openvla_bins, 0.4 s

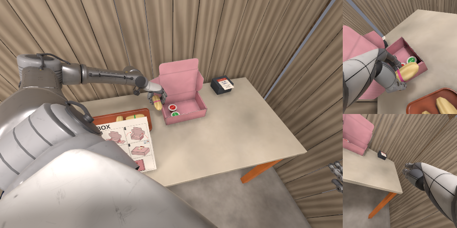R 513 270 474, 6 31 95, 15 -94 30, 36, tips 30 105 101, 29 152 109, 5 162 115, -19 157 105. L -84 -71 900, 0 63 78, -97 20 -16, 39, tips 14 -23 134, 25 -78 135, 7 -78 135, -11 -78 131. Base. Head 39 52. Camera 1581, 0 -62 -79

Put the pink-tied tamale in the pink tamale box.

128 128 128 128 128 128 89 128 128 128 128 128 128 128 128 128 128 128 128 201 113 140 128 128 127 59 128 128 128 128 128 128 128 128 128 128 128 128 128 128 128 128 128
